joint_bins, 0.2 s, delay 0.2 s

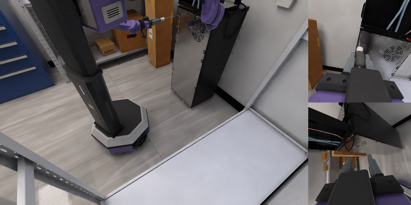R joints 145 25 -45 123 -100 76 57, 440 -444 981, 80 32 -50, -21 -64 -74, 47. L joints 22 22 118 85 -86 37 -76, 588 2 856, 92 -38 -1, -38 -92 4, 29. Torso joints 784. Base. Camera -403 -727 1312, 51 41 -76, 60 -80 -3

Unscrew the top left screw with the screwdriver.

128 128 128 128 128 128 128 127 132 128 124 126 129 131 89 53 128 128 128 128
